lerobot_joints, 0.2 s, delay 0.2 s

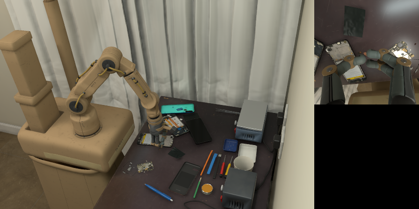R joints -15 35 119 -5 23 108, 349 80 812, 11 3 -99, -15 -99 -5, 0, tips 0 -9 108, 10 7 110, -10 5 109. Torso joints 404. Camera 775 -833 1788, -34 72 -61, 93 36 -9
{"j1.pos": -15.0, "j2.pos": 34.9, "j3.pos": 119.3, "j4.pos": -4.9, "j5.pos": 22.5, "j6.pos": 107.6, "grip.pos": 0, "thumb_x.pos": 0.0, "thumb_y.pos": -8.6, "thumb_z.pos": 108.3, "index_x.pos": 9.7, "index_y.pos": 6.7, "index_z.pos": 109.6, "middle_x.pos": -9.7, "middle_y.pos": 5.0, "middle_z.pos": 108.8, "t1.pos": 403.8}

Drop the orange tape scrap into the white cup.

{"j1.pos": -10.2, "j2.pos": 36.1, "j3.pos": 113.4, "j4.pos": -0.7, "j5.pos": 5.5, "j6.pos": 101.6, "grip.pos": 0, "thumb_x.pos": 0.0, "thumb_y.pos": -7.9, "thumb_z.pos": 107.6, "index_x.pos": 9.7, "index_y.pos": 5.0, "index_z.pos": 108.9, "middle_x.pos": -9.7, "middle_y.pos": 5.5, "middle_z.pos": 108.8, "t1.pos": 403.8}
